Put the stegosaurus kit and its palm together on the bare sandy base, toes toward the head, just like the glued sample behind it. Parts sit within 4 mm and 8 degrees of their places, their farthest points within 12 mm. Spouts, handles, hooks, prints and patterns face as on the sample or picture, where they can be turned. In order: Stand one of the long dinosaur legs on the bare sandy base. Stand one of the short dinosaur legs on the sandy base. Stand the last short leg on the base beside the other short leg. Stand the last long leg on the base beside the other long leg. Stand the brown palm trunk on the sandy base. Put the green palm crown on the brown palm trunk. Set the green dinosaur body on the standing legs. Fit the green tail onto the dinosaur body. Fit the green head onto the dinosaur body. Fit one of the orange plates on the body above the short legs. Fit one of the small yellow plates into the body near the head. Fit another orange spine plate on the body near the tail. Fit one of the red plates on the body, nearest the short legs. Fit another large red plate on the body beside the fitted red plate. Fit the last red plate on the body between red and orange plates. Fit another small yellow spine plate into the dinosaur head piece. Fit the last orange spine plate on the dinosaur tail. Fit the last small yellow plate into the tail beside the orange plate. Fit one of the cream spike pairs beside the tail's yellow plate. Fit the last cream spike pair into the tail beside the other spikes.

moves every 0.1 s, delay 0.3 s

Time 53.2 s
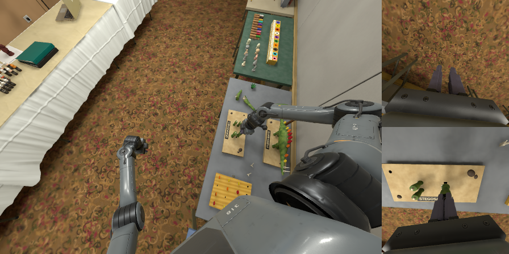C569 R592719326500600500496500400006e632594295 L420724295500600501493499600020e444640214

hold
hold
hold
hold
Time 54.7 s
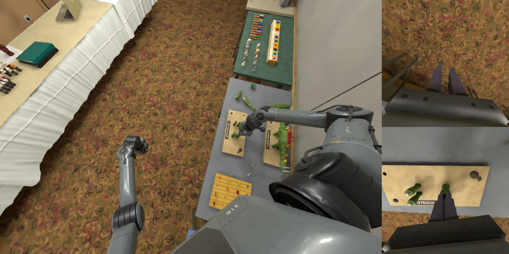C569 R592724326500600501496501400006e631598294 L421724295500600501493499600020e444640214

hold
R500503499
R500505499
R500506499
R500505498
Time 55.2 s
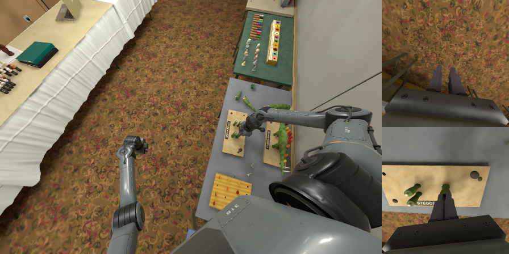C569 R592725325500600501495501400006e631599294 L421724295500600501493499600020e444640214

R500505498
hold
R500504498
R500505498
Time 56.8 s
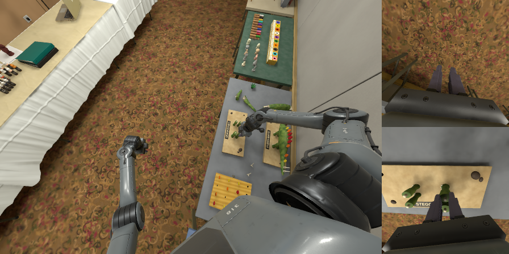C569 R592727325500600501496501400020e630600293 L420724295500600501493499600020e444640214

R498483489500500501500
R497486479500501502500
R495491467500502503500
R493495458501502503500
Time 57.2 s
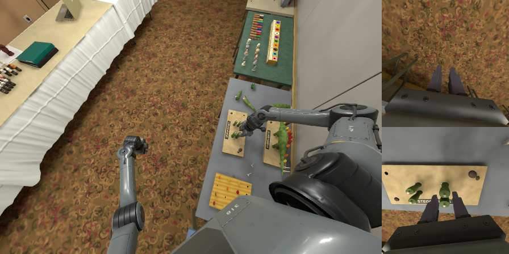C569 R592721324500600501496501400035e632596294 L421724295500600501493499600020e444640214

R492498451501503504500
R491499448501503504500
R491499448501503504500
R491498448501503504500
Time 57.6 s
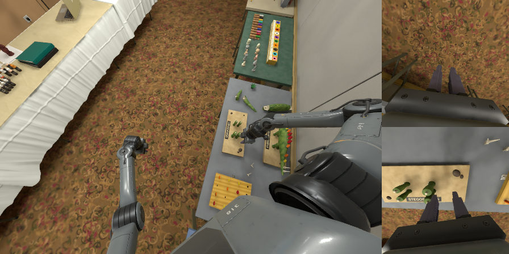C569 R589717309496600502493502400035e635588294 L420724295500600501493499600020e444640214

R491497449501503504500
R491497449500503505500
R491496448500502505500
R491495448501502504500
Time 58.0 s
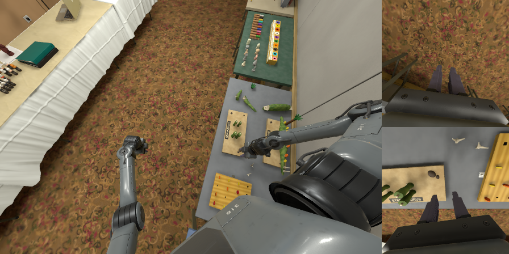C569 R586716286490599504488503401035e638585291 L420724295500600501493499600020e444640214

R491495448501503504500
R491495449501503504500
R491495449501503504500
R491495449501503505500
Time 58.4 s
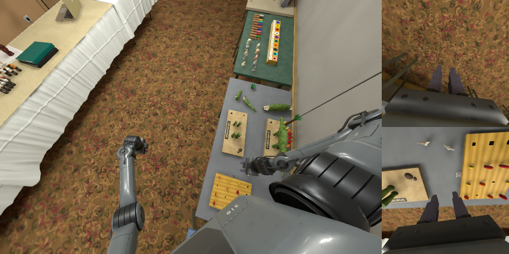C569 R582714262484599505483502401035e640588285 L420724295500600501493499600020e444640214

R491495448501503505500e503521465
R492495449500503504500e502518463
R491495449500503504500e501517459
R491495449501503504500
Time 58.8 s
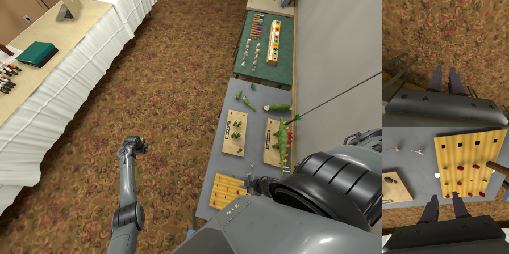C569 R578712240477597507479502402035e643596272 L420724295500600501493499600020e444640214

R491495451501503504500
R492496454500502504500
R493498462500502504500
R495499471
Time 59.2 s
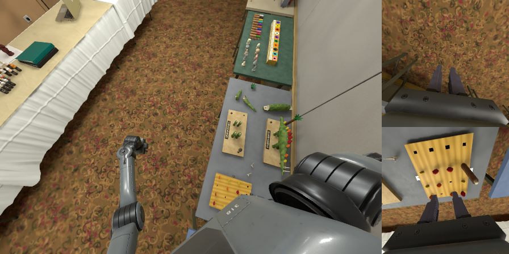C569 R574710217472596509474501403035e644604254 L420724295500600501493499600020e444640214

R497502481500501501500
R498504489500501501500
R499505496
R500505499
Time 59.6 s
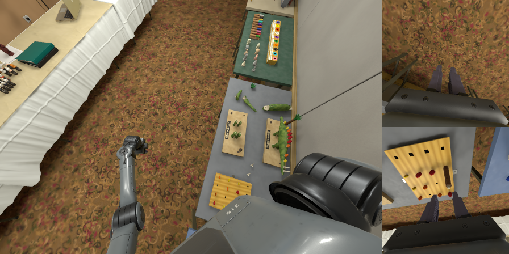C569 R571709201468594509472500404035e642607240 L420724295500600501493499600020e444640214

R500504501
hold
hold
hold
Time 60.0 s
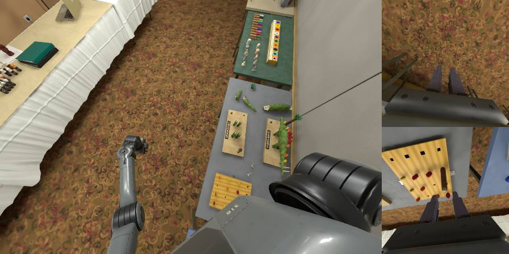C569 R571711199467594510471500404035e641609237 L421724295500600501493499600020e444640214

hold
R500503500
R500508500500499500500
R500514500
R500518500500499500500
R499521500500498500500
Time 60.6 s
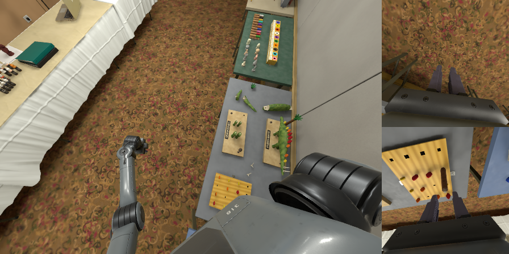C569 R571712200467594510471500404035e641609237 L421724295500600501493499600020e444640214

R499522500500498500500
R500519500500498500500
R500515500
R500510499
